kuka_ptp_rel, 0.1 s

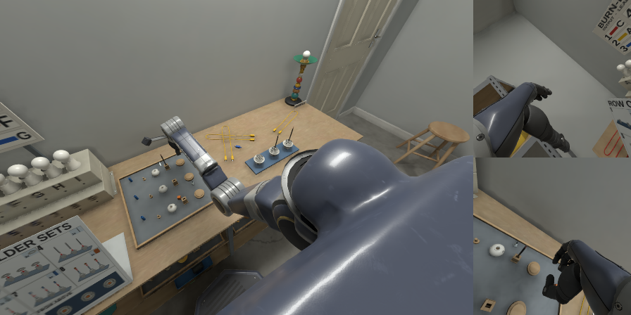R joints -1 45 2 59 -10 -68 15, 680 -221 136, 0 0 -100, 97 -25 0, 13, tips 17 27 107, 17 67 108, 6 44 74, -10 40 66, -22 40 59. L joints 82 28 -72 134 -39 -82 33, 398 458 392, 34 71 -62, -45 -46 -77, 96, tips 15 12 123, 21 -106 124, 4 -106 125, -13 -107 122, -28 -104 102. Torso joints 609. Base. Head -43 49. Camera 90 -53 716, 47 -45 -76, -69 -73 0

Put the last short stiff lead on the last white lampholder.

R: PTP_REL {A1 -1.66, A2 2.60, A3 -0.35, A4 -4.61, A5 -1.21, A6 1.44, A7 3.20}
R: GRIP(13.3)
